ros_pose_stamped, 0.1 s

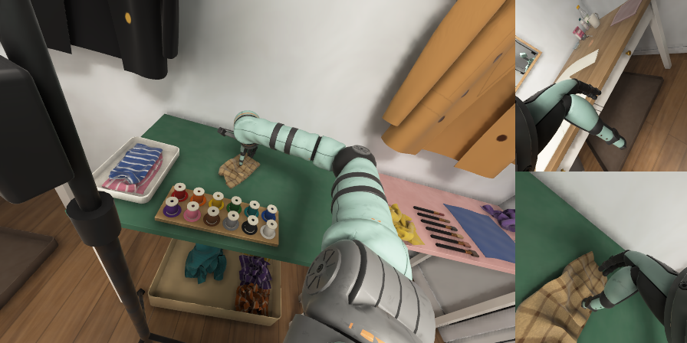R 506 -601 48, 0 0 -100, 18 -98 0, 57, tips 13 5 105, 17 75 106, 4 74 105. L 666 220 168, 0 0 -100, -99 -16 0, 81, tips 13 10 103, 18 -89 104, 3 -89 105. Base. Head -55 30. Camera 213 -75 497, 31 -71 -63, -78 -57 26
right_pose: {position: {x: 0.5065, y: -0.6007, z: 0.0484}, orientation: {x: -0.996, y: -0.093, z: 0.001, w: 0.000}}
right_gripper: {position: 0.0572}
right_thumb: {thumb_x: 0.0127, thumb_y: 0.0046, thumb_z: 0.1047}
right_index: {index_x: 0.0173, index_y: 0.0751, index_z: 0.1058}
right_middle: {middle_x: 0.0037, middle_y: 0.0737, middle_z: 0.1053}
left_pose: {position: {x: 0.6663, y: 0.2199, z: 0.1681}, orientation: {x: 0.762, y: -0.647, z: 0.000, w: 0.001}}
left_gripper: {position: 0.0806}
left_thumb: {thumb_x: 0.0127, thumb_y: 0.0103, thumb_z: 0.1033}
left_index: {index_x: 0.0178, index_y: -0.0890, index_z: 0.1043}
left_middle: {middle_x: 0.0034, middle_y: -0.0895, middle_z: 0.1053}
base: {forward: 0.0000, left: 0.0000, turn_left: 0.000}
head: {pan: -0.961, tilt: 0.522}

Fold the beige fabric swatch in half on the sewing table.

right_pose: {position: {x: 0.5018, y: -0.5933, z: 0.0513}, orientation: {x: -0.996, y: -0.084, z: 0.001, w: 0.001}}
right_gripper: {position: 0.0549}
right_thumb: {thumb_x: 0.0127, thumb_y: 0.0059, thumb_z: 0.1039}
right_index: {index_x: 0.0173, index_y: 0.0731, index_z: 0.1058}
right_middle: {middle_x: 0.0037, middle_y: 0.0723, middle_z: 0.1053}
left_pose: {position: {x: 0.6664, y: 0.2199, z: 0.1680}, orientation: {x: 0.762, y: -0.647, z: 0.000, w: 0.001}}
